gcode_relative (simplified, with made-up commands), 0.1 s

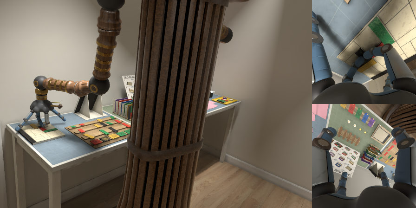R 534 -402 1246, 0 0 -100, 0 100 0, 195, tips 0 -110 179, 109 0 179, 0 109 179, -109 0 179. L 576 436 816, 0 0 -100, -97 -24 0, 4, tips 0 11 162, 144 0 159, 0 -12 162, -144 0 159. Base. Camera -936 681 1470, 77 -56 -29, -56 -82 11

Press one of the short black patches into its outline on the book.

T2 G91 G1 X0.0 Y0.0 Z0.0 A0.0 B0.0 C0.0 S4.9
T2 M100 (index) -0.5 -0.4 0.9
